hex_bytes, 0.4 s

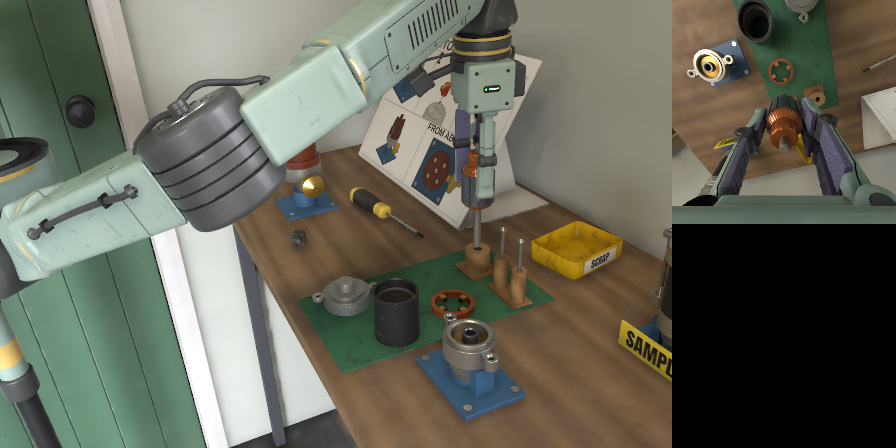R 152 302 674, 0 100 1, -7 -1 100, 40. Base. Camera 497, -4 47 88, 100 9 0

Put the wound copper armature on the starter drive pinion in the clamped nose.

95A3CF786800800800BFF800800800
